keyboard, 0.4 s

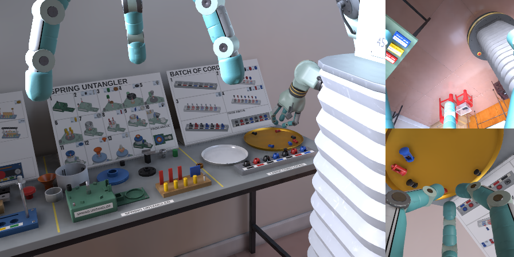R 302 465 1300, -22 85 48, -61 -50 62, 18, tips 0 -17 146, 15 8 146, -15 8 146. L -49 57 316, 0 100 0, -15 0 99, 142, tips 0 82 147, 71 -41 147, -71 -41 147. Base. Camera 553, -2 34 94, 100 5 0

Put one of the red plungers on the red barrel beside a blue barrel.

R> d1 w42 k18 e40 j10 x1 L> w1
